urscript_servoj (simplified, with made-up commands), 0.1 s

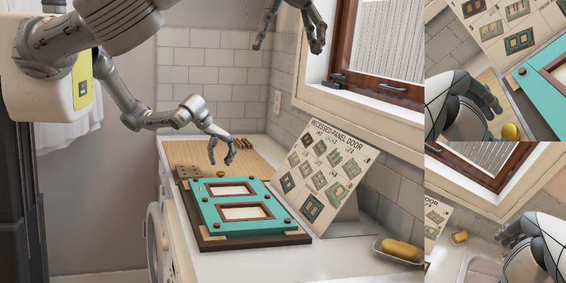R joints 79 74 -38 93 -104 95 -141, 625 -315 528, 0 0 -100, 99 -10 0, 104, tips 9 -10 133, 25 112 135, 7 113 135, -11 113 131. L joints 17 37 -41 123 8 -89 63, 552 221 82, 0 0 -100, -99 -16 0, 35, tips 14 -25 134, 25 -77 135, 7 -76 135, -12 -78 132. Torso joints 915. Base. Camera 424 -1147 560, 7 96 -28, 100 -6 5
right: servoj([1.3812, 1.2974, -0.6587, 1.6313, -1.8194, 1.6665, -2.4559])
right: rq_move(0)
right: set_thumb([0.009, -0.010, 0.133])
right: set_index([0.025, 0.112, 0.135])
right: set_middle([0.007, 0.113, 0.135])
right: set_ring([-0.011, 0.113, 0.131])
left: servoj([0.3037, 0.6516, -0.7154, 2.1402, 0.1316, -1.5504, 1.0954])
left: rq_move(168)
left: set_thumb([0.014, -0.025, 0.134])
left: set_index([0.025, -0.077, 0.135])
left: set_middle([0.007, -0.076, 0.135])
left: set_ring([-0.012, -0.078, 0.132])
set_torso([0.915])
set_base([0.000, 0.000, 0.0000])

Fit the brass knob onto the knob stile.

left: servoj([0.2980, 0.6473, -0.7207, 2.1270, 0.1209, -1.5371, 1.0972])
left: rq_move(167)
set_base([0.000, 0.000, 0.0004])
